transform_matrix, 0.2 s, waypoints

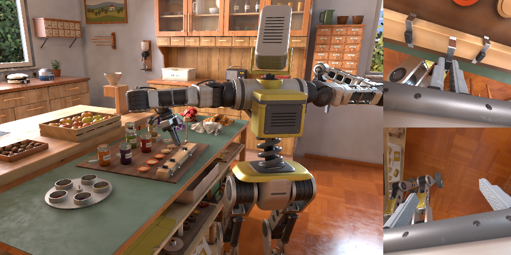R 295 -360 228, 0 0 -100, 0 -100 0, 110. L 221 357 104, -15 -34 -93, 92 -39 -1, 11. Base. Camera -1090 438 555, 95 -11 -28, -11 -99 1
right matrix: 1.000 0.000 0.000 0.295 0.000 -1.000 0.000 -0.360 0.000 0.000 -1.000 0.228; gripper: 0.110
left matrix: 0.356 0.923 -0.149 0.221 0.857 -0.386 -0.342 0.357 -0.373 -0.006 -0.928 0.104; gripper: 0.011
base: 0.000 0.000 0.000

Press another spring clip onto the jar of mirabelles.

left matrix: 0.225 0.969 -0.097 0.246 0.900 -0.245 -0.360 0.374 -0.373 -0.006 -0.928 0.116; gripper: 0.000
